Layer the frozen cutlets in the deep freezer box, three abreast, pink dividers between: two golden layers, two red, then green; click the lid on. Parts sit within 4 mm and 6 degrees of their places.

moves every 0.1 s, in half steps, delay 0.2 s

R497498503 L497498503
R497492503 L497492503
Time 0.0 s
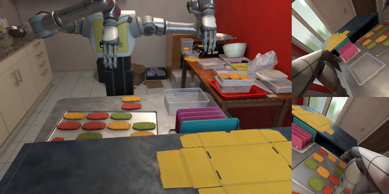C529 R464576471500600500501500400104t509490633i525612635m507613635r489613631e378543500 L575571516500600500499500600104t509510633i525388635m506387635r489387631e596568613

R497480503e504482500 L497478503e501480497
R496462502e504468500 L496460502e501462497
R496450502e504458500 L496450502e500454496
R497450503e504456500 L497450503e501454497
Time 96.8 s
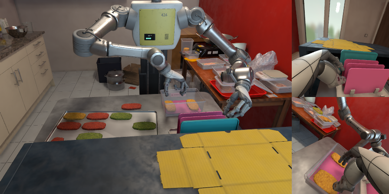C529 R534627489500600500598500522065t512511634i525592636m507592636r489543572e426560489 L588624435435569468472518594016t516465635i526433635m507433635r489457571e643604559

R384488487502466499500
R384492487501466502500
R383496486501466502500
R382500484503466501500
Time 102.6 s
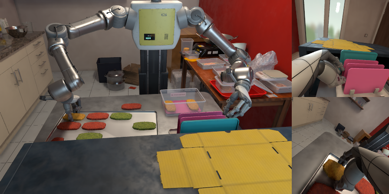C529 R405649468500600501504499600056t513514634i526587635m507587636r489543566e386557514 L587624435435569468472518594016t516465635i526433635m507433635r489457571e643604559

R513442505500504500500
R523438507500506500500
R536442507500512500500t500508499r500501499
R551454510500516500500
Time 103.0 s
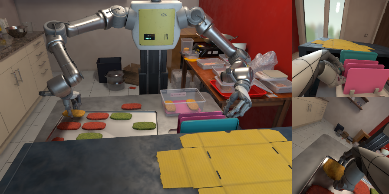C529 R406643468500600502505498600056t513515634i525587635m507587636r489544563e384553515 L587624435435569468472518594016t516465635i526433635m507433635r489457571e643604559

R570466514502522499500e509484487
R587476517502526499500
R600482520502530499500
R607484521500532500500
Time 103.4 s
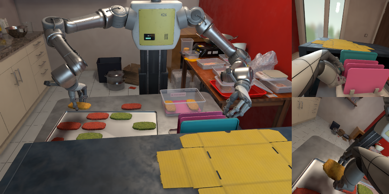C529 R416632470500600501516499599056t513515634i526587635m507587635r489545562e383548516 L587624435435569468472518594016t516465635i526433635m507433635r489457571e644604559

R609486522499534498500e515498484
R611486521501534497500
R610484520501534497500
R610486520499534498500
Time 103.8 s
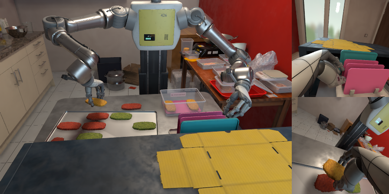C529 R438629474499600501538499593056t513515634i526587635m507587635r489545562e385547513 L587624435435569468472518594016t516465635i526433635m507433635r489457571e644604559

R611486521499532498500e521504479
R612486523500532496500e528500474
R611484521500534496500e527504477
R610484520499534498500e528510476
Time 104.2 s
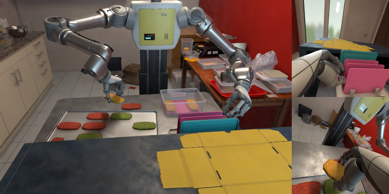C529 R461626478500600501558499581056t513515634i526587635m507587635r489545562e389548510 L587624435435569468472518594016t516465635i526433635m507433635r489457571e643604559

R611486521499534498500e537504470
R611490521499534498500
R611490521498534496500
R611492521498534496500
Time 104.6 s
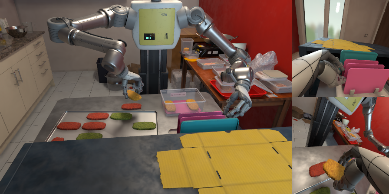C529 R484624481500600501576499565056t513515634i526587635m507587635r489545562e395548504 L588625435435569468472518594016t516465635i526433635m507433635r489457571e643604559

R611496521499534498500
R612500519499534498500e564506462
R612502519498534496500
R609502520498532496500
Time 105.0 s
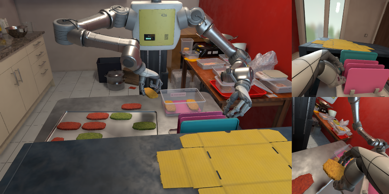C529 R507622485500600501589499545056t513515634i526587635m507587635r489545562e405549497 L588624435435569468472518594016t516465635i526433635m507433635r489457571e644604559

R600504520498530496500
R585502516498526496500
R565502512498520496500
R546502509497514499500
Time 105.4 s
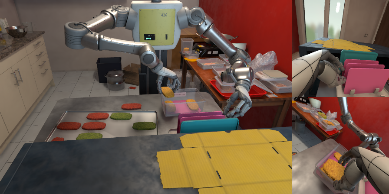C529 R529623489501600501597499523056t513515634i526587635m507587635r489545562e420553490 L588624435435569468472518594016t516465635i526433635m507433635r489457571e644604559

R528502507497510499500
R516500506
hold
R501498502499500498500
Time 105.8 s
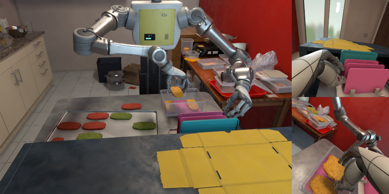C529 R540624490501600500599499512056t513515634i526587635m507587635r489545562e428559488 L588624435435569468472518594016t516465635i526433635m507433635r489457571e644604559

hold
hold
hold
hold
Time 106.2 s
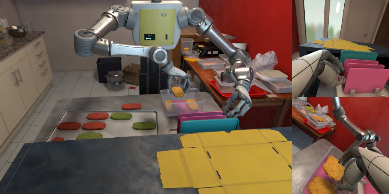C529 R541624490502600500599498511056t513515634i526587635m507587635r489545562e428560488 L588624435435569468472518594016t516465635i526433635m507433635r489457571e644604559

R495498503
hold
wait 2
R513508505 L485510500
R527518505 L471522500
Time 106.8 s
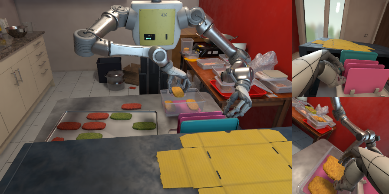C529 R540624490502600500599498511056t513515634i526587635m507587635r489545562e428560488 L588624435435569468472518594016t516465635i526433635m507433635r489457571e644604559

R528528504 L463530497503500501500
R521532503 L465528496
R509542505 L466524498
R500550504 L471520500
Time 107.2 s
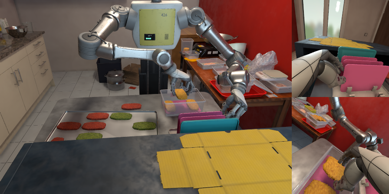C529 R545628491502600500599498511056t513515634i526587635m507587635r489545562e432563488 L583629434434569469472517595016t516465635i526433635m507433635r489457571e640608558

R497546503 L483510501
R499538503
R499528503
R498522501 Lm500500501
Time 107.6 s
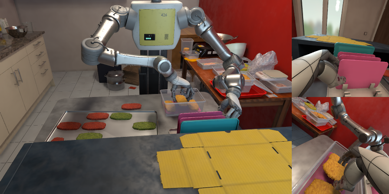C529 R546638491502600500599498511056t513515634i526587635m507587635r489545562e434570489 L578633434434569469472517595016t516465635i526433635m507434635r489457571e635612557

R496510502
hold
hold
hold
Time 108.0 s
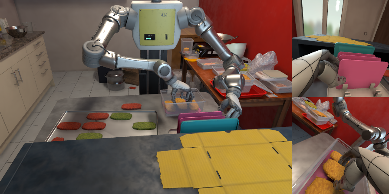C529 R546642491502600500599498511056t513515634i526587635m507587635r489545562e435574490 L578633434434569469472517595016t516465635i526433635m507434635r489457571e635612557

hold
Lm500499500
hold
R499498503502500499500 L496498502
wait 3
Rt500504500i500498500m500498500 L496496502503504501500t501496500i500503500m500503500
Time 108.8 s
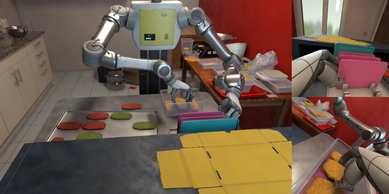C529 R546642491502600501599498511056t513515634i526587635m507587635r489545562e435574490 L578633434434569469472517595016t516465635i526433635m507434635r489457571e635612557

Rt500499500i500499500m500499500 L496496502504508500500t501494500i500504500m500505500
Ri500501500m500501500 L498498501504512500500t501494500i500504500m500505500
R498494501 L499498503504512500500t501495500i500504500m500505500
R496474502t500499500i500502500m500502500 L499496503504510500500t501495500i500504500m500505500
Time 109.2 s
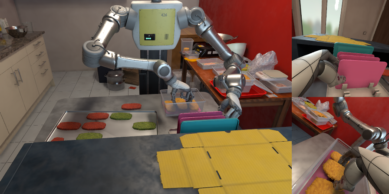C529 R546642491502600501599498511057t513514634i526587635m507587636r489545562e435574490 L578633434433569471475515596010t516462635i526436635m507437635r489457571e637610556

R495452503t500497500i500503500m500503500r500499503 L499496503504510500500t501495500i500505500m500505500
R486434502498500501500i500503500m500504500r500499505 L499496503502508499500t500500499i500505500m500500499
R476426500499500503500r500499506 L499494503t501497499i500501500m500502499
R473434499i500501500m500501500r500499505e482438491 L497478503500502500500t502482493i498506497m499509495r500499499
